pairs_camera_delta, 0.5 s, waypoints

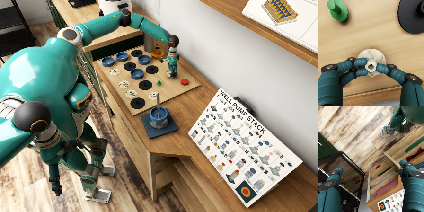R -273 181 635, 1 66 75, 10 -74 66, 126, tips 0 -75 146, 12 74 147, -12 74 147. L 84 -216 1386, 1 66 75, -23 -73 65, 15, tips 0 19 129, 12 -15 131, -12 -13 130. Base. Camera 1730, -1 -66 -75

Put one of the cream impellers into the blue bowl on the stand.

R: position x=+0 y=+0 z=+0 | L: position x=-13 y=-6 z=-96 rotation rx=+0.0 ry=+5.0 rz=+5.4 grip=-4 thumb thumb_x=+0 thumb_y=-2 thumb_z=-1 index index_x=+0 index_y=+3 index_z=-1 middle middle_x=+0 middle_y=+2 middle_z=+0 | base forward=+0 left=+0 turn_left=+0.0
